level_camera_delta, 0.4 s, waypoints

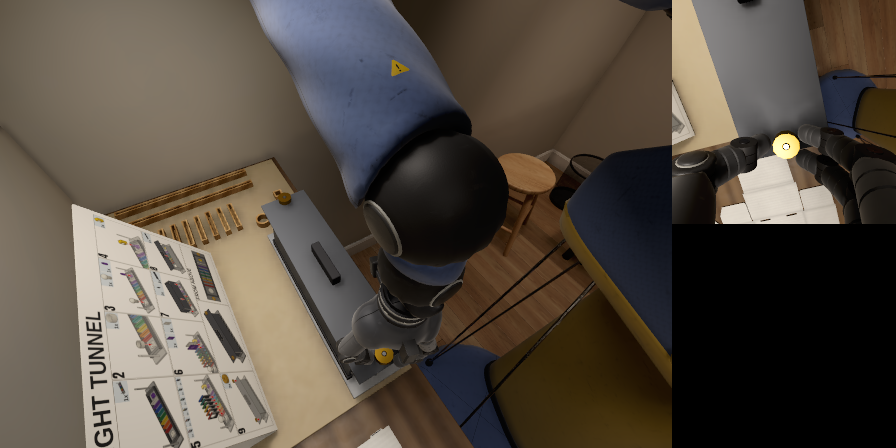R 77 508 149, 0 100 -1, 98 0 20, 28, tips 0 -26 176, 15 24 177, -15 24 178. Base. Camera 663, 1 78 62, 100 -1 0

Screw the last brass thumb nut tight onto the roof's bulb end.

R501500499501412501499t500500500i500499500m500500500 B500500500
